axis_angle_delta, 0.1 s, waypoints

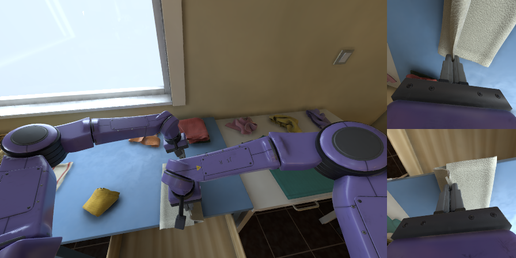R 332 60 915, 3 -9 -100, -29 95 -9, 6. L 541 127 914, 7 -22 -97, -29 93 -23, 4. Base. Head 9 41. Camera 133 13 1453, 74 11 -66, 15 -99 0

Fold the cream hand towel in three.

right position: -1.0 3.2 -1.6; rotation: 0.98 0.19 0.03 1.8; gripper: 0.7
left position: -1.0 3.3 -1.7; rotation: -0.96 -0.27 0.00 1.2; gripper: 0.0
base: 0.0 0.0 0.0
head: -0.5 0.0
